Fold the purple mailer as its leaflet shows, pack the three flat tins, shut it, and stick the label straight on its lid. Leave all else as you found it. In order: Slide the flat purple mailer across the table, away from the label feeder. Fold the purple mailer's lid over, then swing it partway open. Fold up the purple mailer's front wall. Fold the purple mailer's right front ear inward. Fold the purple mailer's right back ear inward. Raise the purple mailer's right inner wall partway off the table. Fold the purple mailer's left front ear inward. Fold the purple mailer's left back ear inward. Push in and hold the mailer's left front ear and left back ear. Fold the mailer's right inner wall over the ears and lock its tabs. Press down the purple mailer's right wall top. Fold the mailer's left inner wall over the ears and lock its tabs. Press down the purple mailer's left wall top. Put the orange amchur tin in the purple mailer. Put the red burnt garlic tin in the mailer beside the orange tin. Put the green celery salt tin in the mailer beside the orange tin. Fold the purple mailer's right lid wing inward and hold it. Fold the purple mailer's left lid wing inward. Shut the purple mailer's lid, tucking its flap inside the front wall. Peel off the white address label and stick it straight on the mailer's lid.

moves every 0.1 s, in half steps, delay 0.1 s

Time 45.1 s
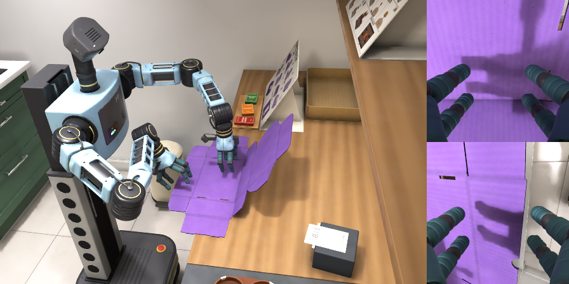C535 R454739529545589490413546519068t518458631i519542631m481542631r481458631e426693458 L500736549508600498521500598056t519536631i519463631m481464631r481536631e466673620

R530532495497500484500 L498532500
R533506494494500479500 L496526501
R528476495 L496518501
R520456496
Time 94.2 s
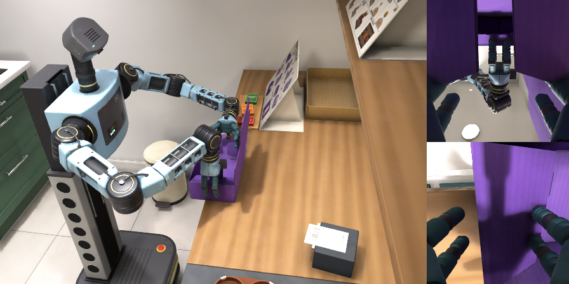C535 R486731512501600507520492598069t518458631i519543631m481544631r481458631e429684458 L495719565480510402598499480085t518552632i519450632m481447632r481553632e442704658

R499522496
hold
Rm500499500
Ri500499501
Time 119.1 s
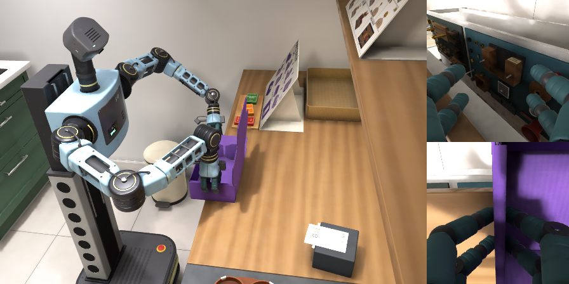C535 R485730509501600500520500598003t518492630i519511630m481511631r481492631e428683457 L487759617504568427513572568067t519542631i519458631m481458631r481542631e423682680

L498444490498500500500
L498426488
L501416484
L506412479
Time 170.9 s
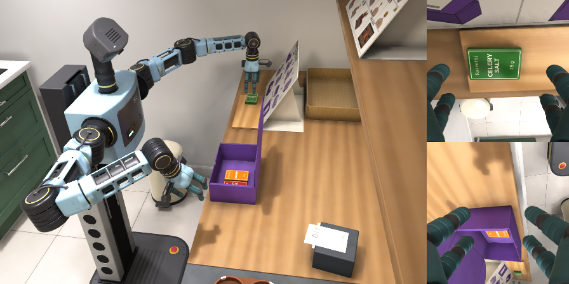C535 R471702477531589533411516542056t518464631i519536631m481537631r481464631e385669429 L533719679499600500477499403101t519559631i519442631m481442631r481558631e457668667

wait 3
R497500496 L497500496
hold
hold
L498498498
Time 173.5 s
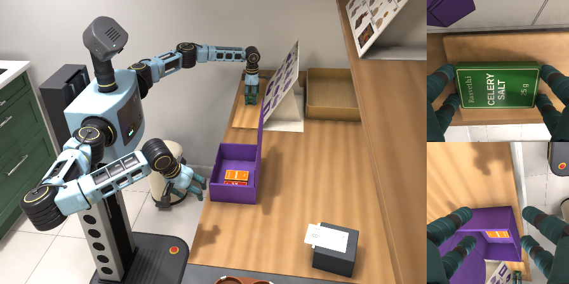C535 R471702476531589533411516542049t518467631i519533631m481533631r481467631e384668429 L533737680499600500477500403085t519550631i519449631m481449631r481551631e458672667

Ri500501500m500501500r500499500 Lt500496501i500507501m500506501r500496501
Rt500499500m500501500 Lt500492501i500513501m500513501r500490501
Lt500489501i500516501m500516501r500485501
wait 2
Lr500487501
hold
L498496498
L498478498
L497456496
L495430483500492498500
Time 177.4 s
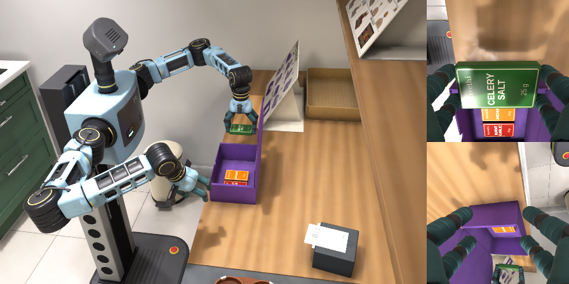C535 R478702475535584541413512548051t518466631i519534631m481534631r481466631e388670429 L513711568499600500598501483083t519549631i519450631m481451631r481550632e479657634

R596496480544522488500 L480558404
R600498481544524486500 L487586439
R605498484544524484500 L492602471498500498500
R611500485541526478500 L497602493
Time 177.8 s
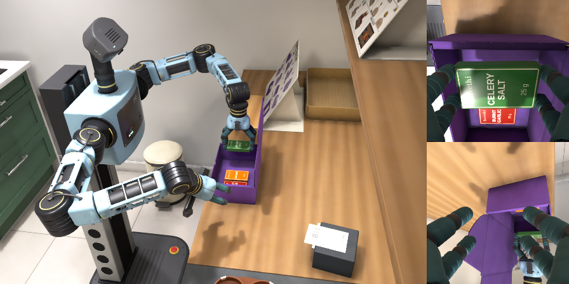C535 R494702471545570556420504560051t518466631i519534631m481534631r481466631e396674429 L510721553499600500599501483083t519549631i519450631m481451631r481550632e482662623

R615500486538526475500 L498592502
R620502488535526471500 L498574502
R620502490535526471500 L498556502
R616504499533526471500 L498542502
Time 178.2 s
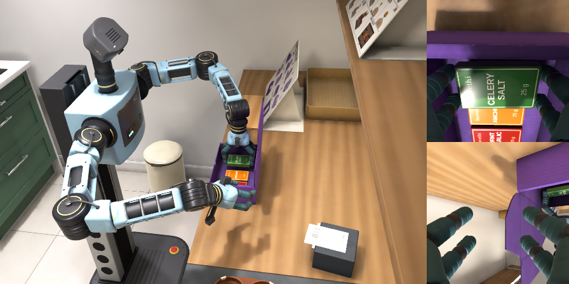C535 R514702469560550562429499570051t518466631i519534631m481534631r481466631e405680430 L510735552499600500599500483083t519549631i519450631m481451631r481550632e483668622

R606504511530524474500 L499530504
R579504528521518480500 L499524504
R547500542 L499520504
R521500537
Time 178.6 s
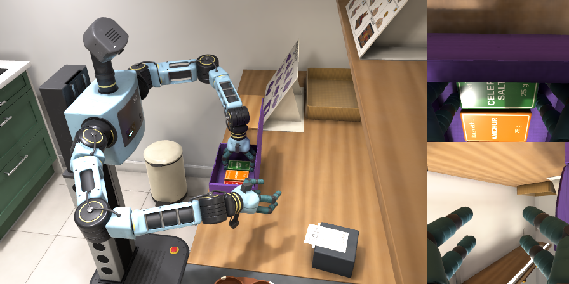C535 R530702471572532561436496577052t518466631i519534631m481534631r481466631e414686433 L510740552500600499599500483083t519549631i519450631m481451631r481550632e483669622

hold
L498514502
R501498504500502500500
hold
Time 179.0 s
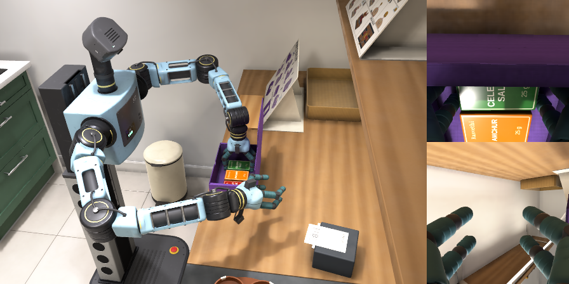C535 R532702474574531560438497578052t518466631i519534631m481534631r481466631e415686434 L510740552500600499599500483083t519549631i519450631m481451631r481550632e483670622

hold
R500500502
R493500507
R481500518500500498500
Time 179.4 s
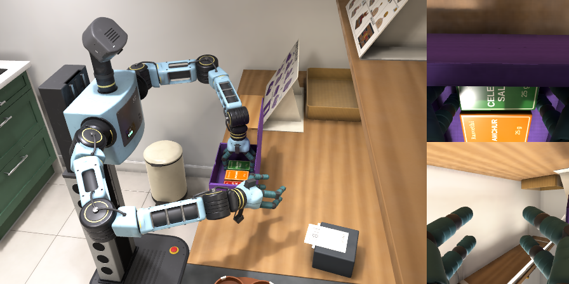C535 R531702475574531560438496579052t518466631i519534631m481534631r481466631e415686434 L510740552500600499599500483083t519549631i519450631m481451631r481550632e483670622

R467500529
R454498537502500498500
R447498543
R446498549502496498500
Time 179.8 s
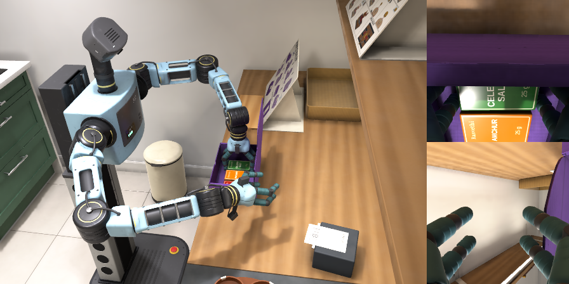C535 R525702479575529559439497579052t518466631i519534631m481530630r481466631e409685432 L510740552500600499599500483083t519549631i519450631m481451631r481550632e483670622

R452498560500488500500m500504501
R464498570500480500500m500507501
R477498570498470500500m500508501
R487498561498462500500m500508501
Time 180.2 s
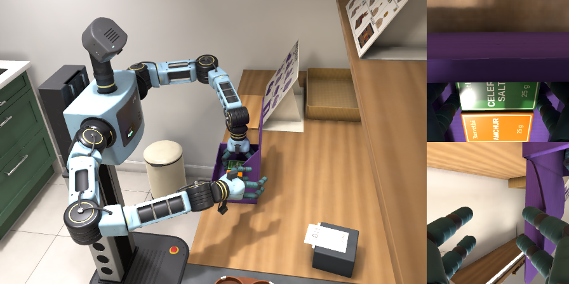C535 R518701488569529566432497573051t518466631i519534631m481531631r481466631e407684431 L510740552500600499599500483083t519549631i519450631m481451631r481550632e483670622

R497498549498456500500m500507501e550520517
R502498544500454500500
R508498541500452500500
R510498543500452500500
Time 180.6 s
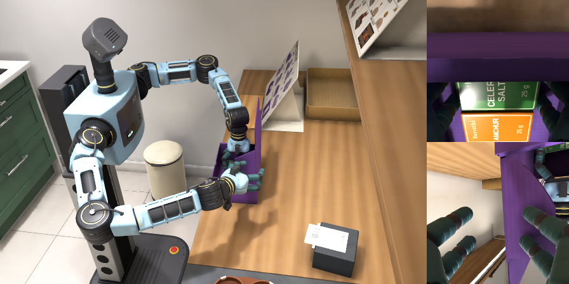C535 R518702495551529581416497554051t518466631i519534631m481533631r481466631e415688434 L510740552500600499599500483083t519549631i519450631m481451631r481550632e483670622

R512498542500452500500m500506500
R514496544500452500500
R517498546500456500500
R518498550500460500500
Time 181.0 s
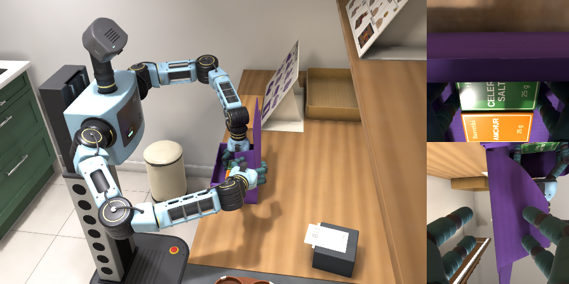C535 R519701502528529592405497530051t518466631i519534631m481537631r481466631e428690441 L510740552500600499599500483083t519549631i519450631m481451631r481550632e483670622

R516498542498470500500m500502500
Rm500500501
Rm500499500
Rm500498500
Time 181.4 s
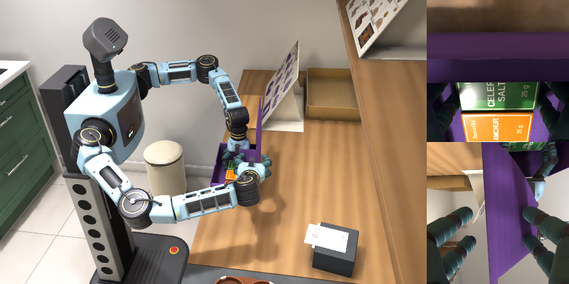C535 R521701507515529594401497517051t518466631i519534631m481538631r481466631e436690447 L510740552500600499599500483083t519549631i519450631m481451631r481550632e483670622

R501500504m500497500
Rm500497500
R501500506t500505500i500495500m500501500r500505500 Lt500487500i500519500m500519500r500482500
R501500518499498496500m500501500 Lt500478499i500533498m500532498r500468498
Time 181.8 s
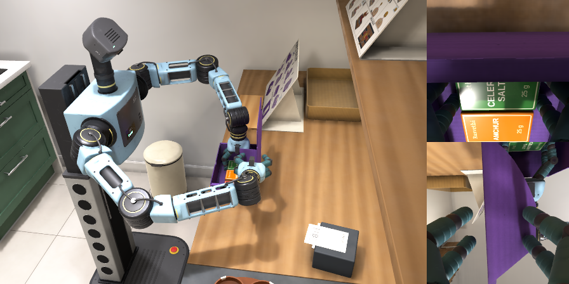C535 R521701507515529594401497517051t518467631i519533631m481537631r481467631e436690447 L510740552500600499599500483083t519549631i519450631m481451631r481550632e483670622

R502502530499496492500t500505500m500501500r500505500 Lt500472497i500542494m500542494r500459494
R504500534499496492500t500505500i500495500r500505500 Lt500472497i500543494r500459494
R505500528t500505500i500495500r500505500 Lm500542493r500459494
R506500519t500505500i500495500r500505500 L497514505
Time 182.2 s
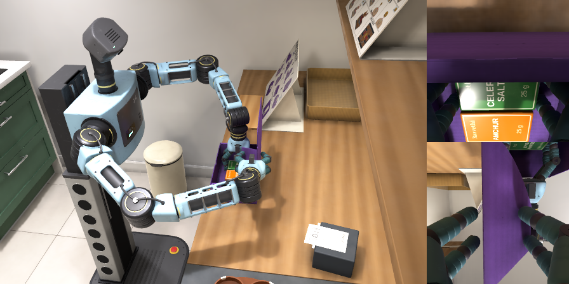C535 R521701511514529595401501515038t518474631i519528631m481538631r481473631e438690449 L510740552500600499599500483081t519548631i519450631m481451631r481549631e483670622

R507500515t500505500i500500501r500505500
R509500515t500505500i500501500r500505500
R511500514t500505500r500505500
R510500512t500505500r500505500
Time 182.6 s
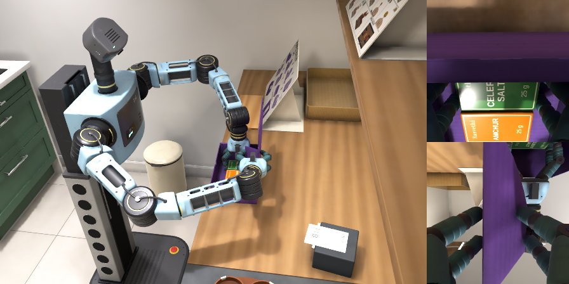C535 R523701513514529594401501515032t518479631i519528631m481538631r481478631e439690450 L510740552500600499599500483081t519548631i519450631m481451631r481549631e483670622

R510500508t500505500r500505500
R509498506t500505500r500505500
R509498504t500505500r500505500
R509498504t500505500i500499500r500505500
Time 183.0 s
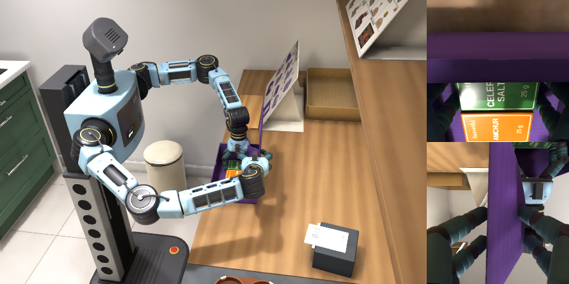C535 R524701513514529594401501515027t518485631i519528631m481538631r481483631e440690451 L510740552500600499599500483081t519548631i519450631m481451631r481549631e483670622

R509500502t500505500i500499500r500505500
R509500502t500505500i500499500r500505500
Rt500505500i500499500r500506500
Rt500501500i500499500r500506500
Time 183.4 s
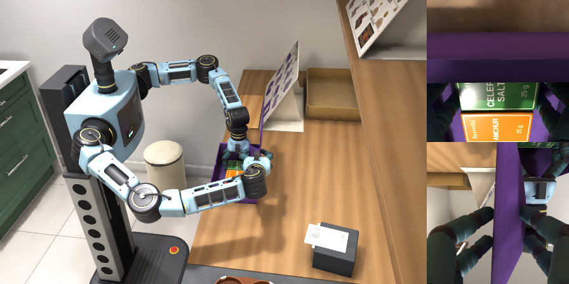C535 R525701513514529594401501515024t518491631i519530631m481538631r481488631e442690452 L510740552500600499599500483081t519548631i519450631m481451631r481549631e483670622

R502500502t500501499i500498499m500498500r500502499
Rt500509496i500482496m500484498r500513494
Rt500518490i500469489m500469492r500525484
Rt500522487i500462484m500462487r500532477
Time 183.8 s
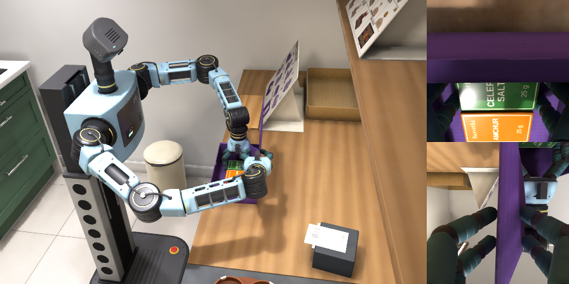C535 R526701513514529594401501515009t518497629i519522630m481526630r481497628e442690453 L510740552500600499599500483081t519548631i519450631m481451631r481549631e483670622

Rt500516489i500471487m500472489r500524482
Rt500516491i500472487m500476490r500522486
hold
Rm500476490
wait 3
Rm500475488
hold
hold
L500500502500500500500
Rm500474488r500521486
hold
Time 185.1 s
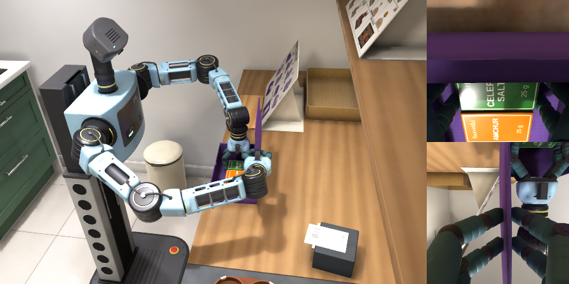C535 R526701513514529594401501515002t518501627i519519629m481521629r481501627e442690453 L510740552500600499599500483081t519548631i519450631m481451631r481549631e483670622

hold
L498498500
hold
Rt500515491i500471486r500520487
hold
Lt500481499i500531498m500530498r500471498
R496504503 L498500502t500494501i500509501m500509501r500492501
R496506503 Lt500501500i500499500m500499500r500501500
L497500505t500503500i500497500m500497500r500503500
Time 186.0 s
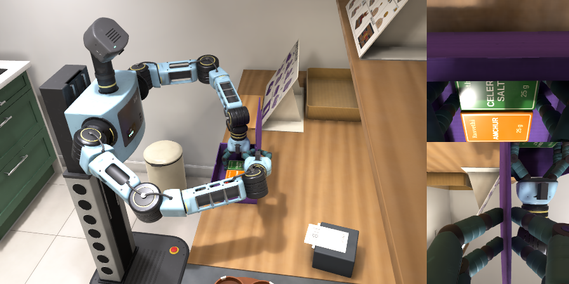C535 R526701513515529595401501515002t518501628i519519629m481521629r481501628e442690452 L510740552500600499599500483084t519549631i519449631m481450631r481550632e483670622

R498506502 L497496505502500500500t500506500i500495500m500495500r500505500
L497484505t500511500i500490500m500490500r500510500
L496464503t500509500i500493500m500492500
Rm500473487r500519488 L494434501t500504500i500497500m500496500r500504500
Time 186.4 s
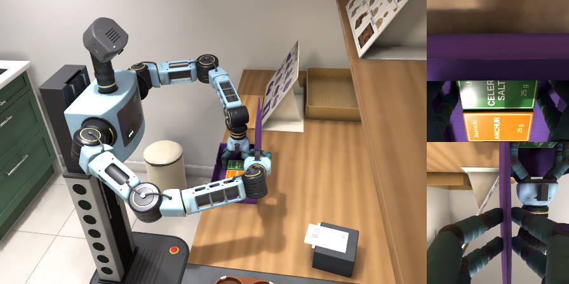C535 R526702513514529595401501515002t518501628i519519629m481521629r481501628e442690453 L510738552500600500599500483102t519559631i519441631m481442631r481558632e483669623

L492408501
L493388503
L490382510498500502500m500501500
L489392530493500503500
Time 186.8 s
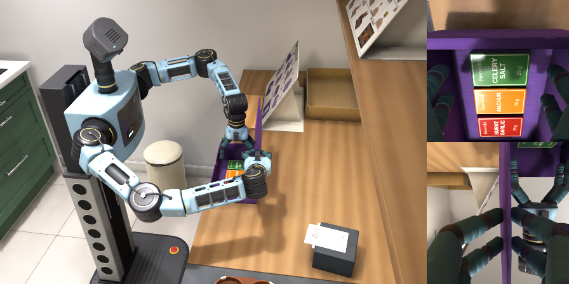C535 R526702513514529595401500515002t518501628i519519629m481521629r481501628e442690453 L509722553500600500599499483101t519559631i519441631m481441631r481559632e482662625

L489408551486498503500
L489436561484498503500
L492460554484498503500
L495480536491498504500
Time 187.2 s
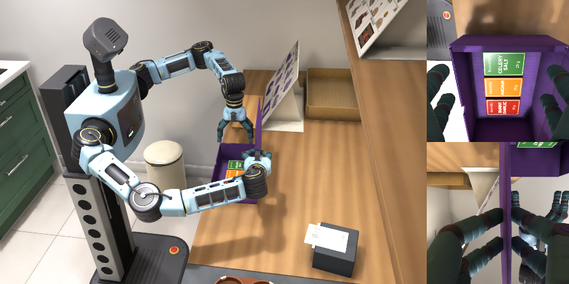C535 R526702513515529595401500515002t518501628i519518629m481521629r481501628e442690453 L507709560500600492599499484101t519559631i519441631m481442631r481559632e478659636

hold
Rt500514492i500471485m500473486r500518489
L498500502
hold
Lt499498500i500501500m500501500
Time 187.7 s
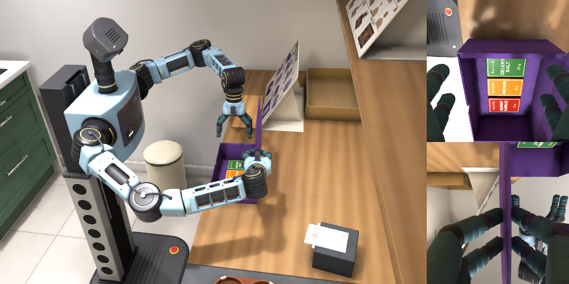C535 R526702513515529595401500515002t518500628i519518629m481520629r481501628e442690453 L507709563498599490599500485101t519559631i519441631m481442631r481559632e477659638

L501496514494496499500t499487500i500512500m500512500r500489499
L501492536484490501500
L501486559472482501500t500488500i500512500m500511500r500490499
R498506502 L502482577464478501500t500488500i500511500m500511500r500489500
L505480582460474502500t500487500i500512500m500511500r500488500
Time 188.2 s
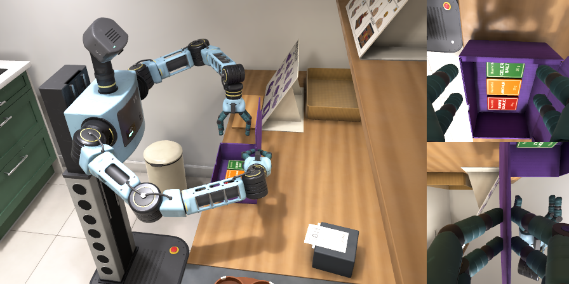C535 R526702513515529595401500515002t518500628i519518629m481520629r481501628e442690453 L507707568499598480600499491076t518545631i519453631m481453631r481548631e472661649

L509482582457474500500t500494500i500512500m500511500r500487500
Rm500473485r500517490 L517484578457472500500t500495500i500504500m500504500r500495500
L522486573459472498500i500505500m500505500r500495500
L527488568458472496500t500497500i500504500r500496500
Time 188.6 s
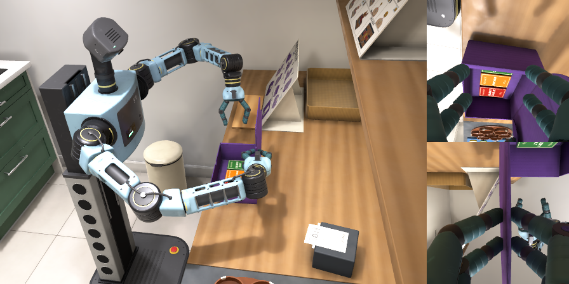C535 R526702513515529595401500515002t518500628i519518629m481520628r481501628e442690453 L509704581504591458600499506056t518536631i519463631m481463631r481537631e459666665

L530490563460472493500t500491499i500514498m500514498r500486498
L535490558460472491500t500496499i500505499m500505499r500494499
L541492553460472491500t500501500i500499500m500500499r500501500
L549494546459472489500m500495501
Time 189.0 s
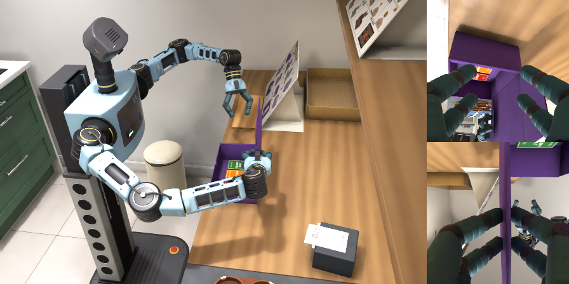C535 R526702513515529595401501515002t518500628i519518629m481520628r481501628e442690453 L515702590515578440598498522041t518529630i519472630m481471630r481528630e448670673

L558496538459472487500
L570496525461472485500
L583498511460472483500
L597500496460474481500
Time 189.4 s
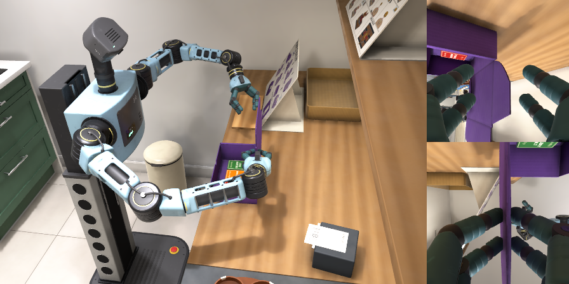C535 R526702513515529594401501515002t518500628i519518629m481520628r481501628e442690453 L525701596530562427593499537050t518534631i519467631m481466631r481533631e443672676

L609504484460474481500
Rt501514492m500472485r500516491 L611504471462476481500e552518472
L604504460466476480500
L578502451474480482500
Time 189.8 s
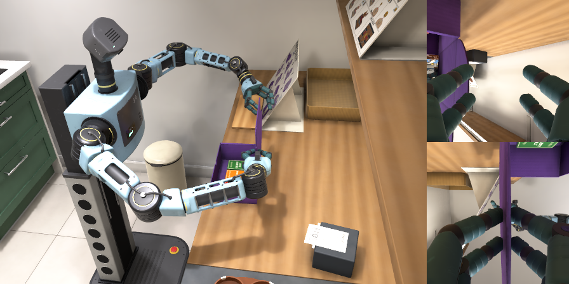C535 R526701513515529594401501515002t518500628i519518629m481520628r481501628e442690453 L542701593545541421587500549051t518534631i519467631m481466631r481534631e451674672

L543502445
L513500453
hold
L497498484498500498500
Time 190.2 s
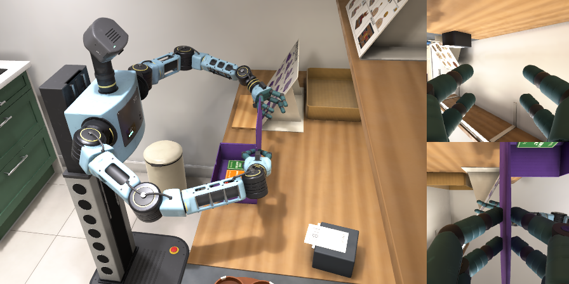C535 R526701513515529595401501515002t519500628i519518629m481520628r481500628e442690453 L550701585552531421584499555051t518534631i519467631m481466631r481534631e456676668

hold
hold
hold
L482500493
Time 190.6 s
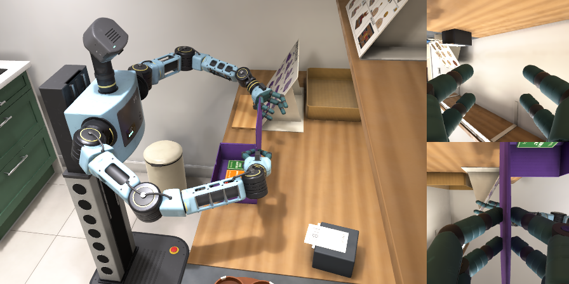C535 R526701513515529595401501515002t519500628i519518629m481520628r481500628e442690453 L550701584553530421584499555051t518534631i519467631m481466631r481534631e456676668

L465500488
L448500483498500498500
L439500481
L435500478498502498500
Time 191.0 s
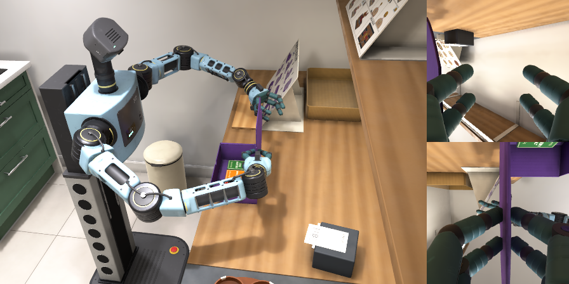C535 R526701513515529595401501515002t519500628i519518629m481520628r481500628e442690453 L545701583553530421583499555051t518534631i519467631m481466631r481534631e452676671

L433500468500506500500m500498500
L437500455500514500500m500494500
L445502445502524500500m500493500
L459502445502534500500m500493500
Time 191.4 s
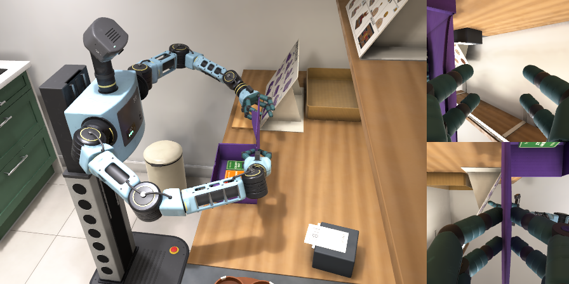C535 R526701513515529595401501515002t519500628i519518629m481520628r481500628e442690453 L534701578550529418586499552051t518534631i519467631m481470631r481534631e449675672

L470502449502542500500m500494500
L483500454500546500500
L488500458498548500500
L494500458498548500500m500493501
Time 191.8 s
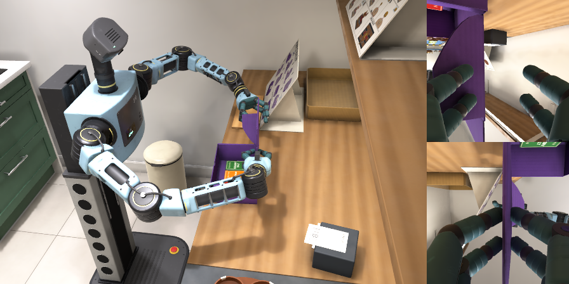C535 R526701513515529595401501515002t519500628i519518629m481520628r481500628e442690453 L529701571530530409595499531051t518534631i519467631m481469630r481534631e455678668

L496498456500548500500
L498498456500548500500
L499498451500548500500m500493501
L501500451500542500500
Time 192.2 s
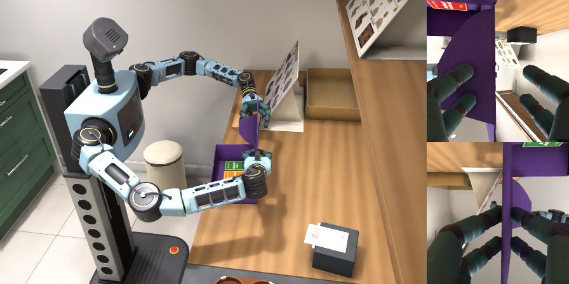C535 R526701513515529595401501515002t519500628i519518629m481520628r481500629e442690453 L528701564505529404600499505051t518534631i519467631m481465631r481534631e465681659

L503498451500536498500
L502500465m500499501
Lm500501501
L500500492m500503501
